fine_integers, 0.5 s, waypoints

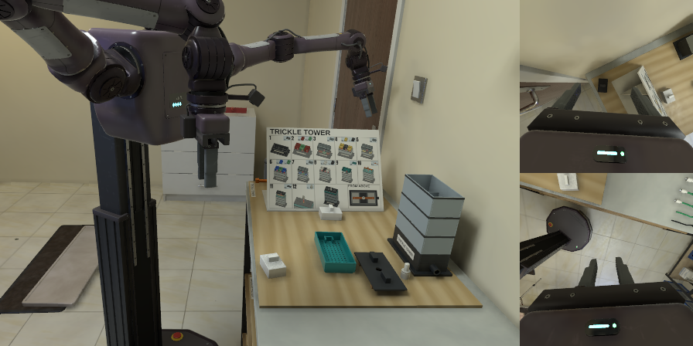R 383 -257 337, 0 -1 -100, 77 -64 0, 34. L 468 725 323, 40 0 -91, 1 -100 1, 94. Base. Camera 765 -803 584, -42 84 -34, 88 46 5
38252,-25713,33684,28400,13348,-112,3391,46796,72502,32345,30683,213,6470,9356,0,0,0

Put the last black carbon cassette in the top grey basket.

38293,-25708,33676,28412,13352,-114,3391,46344,73111,11909,30766,527,6517,9356,-10,18,2
